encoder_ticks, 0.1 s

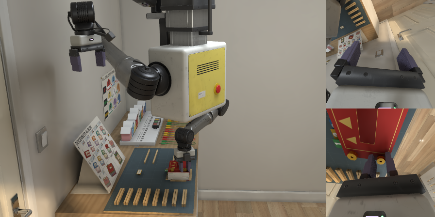R joints 23 45 -97 127 18 -81 -51, 148 -159 72, 1 1 -100, -60 -80 -1, 26. L joints 113 -12 46 137 36 101 40, 140 391 671, -3 -1 -100, -1 100 -1, 94. Torso joints 653. Base. Camera -829 1178 855, 61 -74 -27, -78 -63 -3
2311,2560,946,3496,2254,1132,1467,26,3332,1908,2567,3610,2458,3194,2505,94,653,0,0,2048

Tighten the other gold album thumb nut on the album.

2400,2548,843,3496,2271,1157,1188,26,3333,1908,2567,3609,2458,3194,2505,94,653,0,0,2048
